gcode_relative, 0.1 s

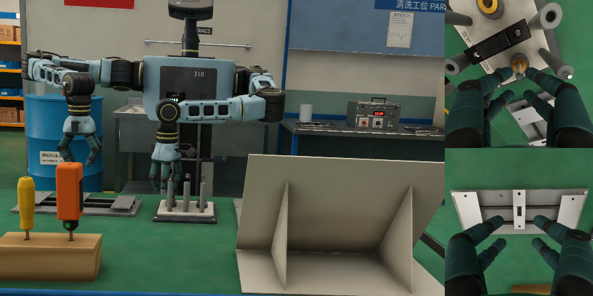R 388 -293 126, 0 0 -100, 0 100 0, 39, tips 18 -28 131, 19 27 131, -19 27 131, -19 -27 131. L 419 -42 65, 0 0 -100, 90 -43 0, 15, tips 18 16 131, 19 -16 131, -19 -15 131, -19 15 131. Base. Camera 1563 62 415, -98 4 -19, 4 100 5

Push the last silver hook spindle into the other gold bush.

T1 G91 G1 X0.0 Y0.0 Z0.0 A0.0 B0.0 C0.0 S39.2
T2 G91 G1 X-0.1 Y0.6 Z11.4 A0.0 B0.0 C0.0 S17.7
T2 M100 (thumb) 0.0 1.3 -0.4
T2 M100 (index) 0.0 -2.5 -0.2
T2 M100 (middle) 0.0 -2.1 -0.1
T2 M100 (ring) 0.0 1.7 0.2
